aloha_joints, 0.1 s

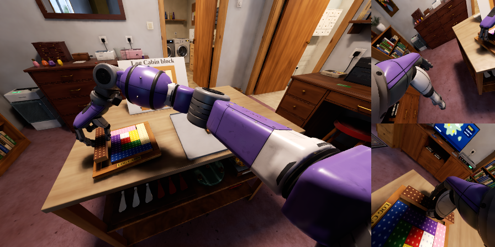R joints 117 18 -69 64 97 -73 -39, 623 16 69, 0 0 -100, 15 99 0, 28, tips 15 24 124, 24 67 125, 7 67 125, -10 42 56. L joints 114 79 -36 116 84 -98 32, 462 353 246, 0 0 -100, -100 0 0, 96, tips 15 12 123, 21 -106 124, 4 -106 125, -12 -107 122. Torso joints 262. Base. Head -35 37. Camera 199 -50 377, 65 -46 -61, -58 -81 0
[1.991, 1.376, -0.632, 2.017, 1.474, -1.712, 0.561, 1.00, 0.015, 0.012, 0.123, 0.021, -0.106, 0.124, 0.004, -0.106, 0.125, -0.012, -0.107, 0.122, 2.048, 0.312, -1.206, 1.122, 1.693, -1.278, -0.683, 0.29, 0.015, 0.024, 0.124, 0.024, 0.067, 0.125, 0.007, 0.067, 0.125, -0.010, 0.042, 0.056, 0.262, 0.000, 0.000, 0.000, -0.619, 0.653]

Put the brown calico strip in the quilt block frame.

[1.991, 1.376, -0.632, 2.016, 1.474, -1.712, 0.561, 1.00, 0.015, 0.012, 0.123, 0.021, -0.106, 0.124, 0.004, -0.106, 0.125, -0.012, -0.107, 0.122, 2.023, 0.318, -1.203, 1.125, 1.687, -1.256, -0.688, 0.14, 0.019, 0.052, 0.115, 0.022, 0.051, 0.121, 0.005, 0.054, 0.119, -0.010, 0.043, 0.056, 0.262, 0.000, 0.000, 0.000, -0.619, 0.653]
